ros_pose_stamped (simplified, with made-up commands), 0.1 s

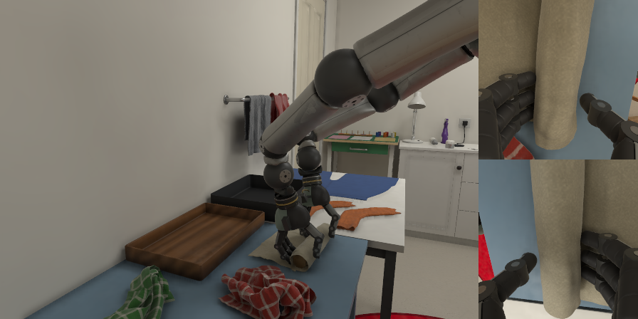R 486 -103 31, -25 21 -95, 97 -3 -26, 49, tips 0 -34 145, 23 33 147, 0 33 147, -23 33 146. L 497 47 31, -26 -19 -95, -97 3 25, 49, tips 0 34 145, 23 -33 146, 0 -33 146, -23 -33 146. Camera 283 869 448, 43 -88 -19, -90 -44 0
right_pose: {position: {x: 0.4859, y: -0.1030, z: 0.0311}, orientation: {x: -0.718, y: -0.677, z: 0.019, w: 0.163}}
right_gripper: {position: 0.0489}
right_thumb: {thumb_x: 0.0000, thumb_y: -0.0339, thumb_z: 0.1446}
right_index: {index_x: 0.0230, index_y: 0.0331, index_z: 0.1465}
right_middle: {middle_x: 0.0000, middle_y: 0.0327, middle_z: 0.1467}
right_ring: {ring_x: -0.0230, ring_y: 0.0327, ring_z: 0.1464}
left_pose: {position: {x: 0.4967, y: 0.0471, z: 0.0314}, orientation: {x: 0.696, y: -0.700, z: -0.025, w: 0.158}}
left_gripper: {position: 0.0493}
left_thumb: {thumb_x: 0.0000, thumb_y: 0.0340, thumb_z: 0.1447}
left_index: {index_x: 0.0230, index_y: -0.0327, index_z: 0.1461}
left_middle: {middle_x: 0.0000, middle_y: -0.0330, middle_z: 0.1463}
left_ring: {ring_x: -0.0230, ring_y: -0.0333, ring_z: 0.1461}

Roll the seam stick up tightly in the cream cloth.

right_pose: {position: {x: 0.4872, y: -0.1026, z: 0.0327}, orientation: {x: -0.718, y: -0.680, z: 0.001, w: 0.148}}
right_gripper: {position: 0.0504}
right_thumb: {thumb_x: 0.0000, thumb_y: -0.0350, thumb_z: 0.1444}
right_index: {index_x: 0.0230, index_y: 0.0332, index_z: 0.1462}
right_middle: {middle_x: 0.0000, middle_y: 0.0330, middle_z: 0.1467}
right_ring: {ring_x: -0.0230, ring_y: 0.0331, ring_z: 0.1465}
left_pose: {position: {x: 0.4974, y: 0.0467, z: 0.0326}, orientation: {x: 0.696, y: -0.704, z: -0.008, w: 0.144}}
left_gripper: {position: 0.0508}
left_thumb: {thumb_x: 0.0000, thumb_y: 0.0360, thumb_z: 0.1447}
left_index: {index_x: 0.0230, index_y: -0.0330, index_z: 0.1460}
left_middle: {middle_x: 0.0000, middle_y: -0.0332, middle_z: 0.1463}
